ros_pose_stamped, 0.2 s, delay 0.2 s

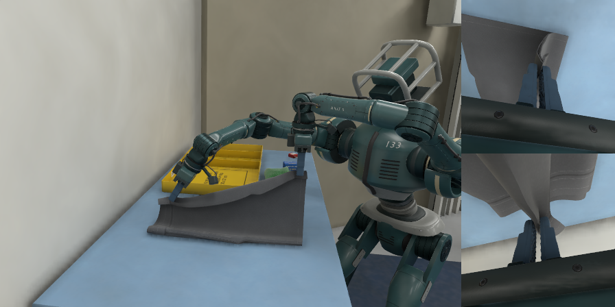R 688 -348 98, 36 -36 -86, 72 70 1, 8. L 401 -68 214, 0 0 -100, 72 70 0, 5. Base. Camera 1213 666 555, -58 -77 -26, -81 59 2
right_pose: {position: {x: 0.6883, y: -0.3480, z: 0.0979}, orientation: {x: 0.376, y: 0.889, z: -0.098, w: 0.242}}
right_gripper: {position: 0.0079}
left_pose: {position: {x: 0.4007, y: -0.0684, z: 0.2138}, orientation: {x: 0.389, y: 0.921, z: 0.002, w: 0.001}}
left_gripper: {position: 0.0054}
base: {forward: 0.0000, left: 0.0000, turn_left: 0.000}

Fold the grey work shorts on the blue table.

right_pose: {position: {x: 0.6884, y: -0.3481, z: 0.0980}, orientation: {x: 0.376, y: 0.889, z: -0.098, w: 0.242}}
right_gripper: {position: 0.0055}
left_pose: {position: {x: 0.3993, y: -0.0702, z: 0.2128}, orientation: {x: 0.389, y: 0.921, z: 0.002, w: 0.001}}
left_gripper: {position: 0.0041}
base: {forward: 0.0001, left: 0.0001, turn_left: 0.000}
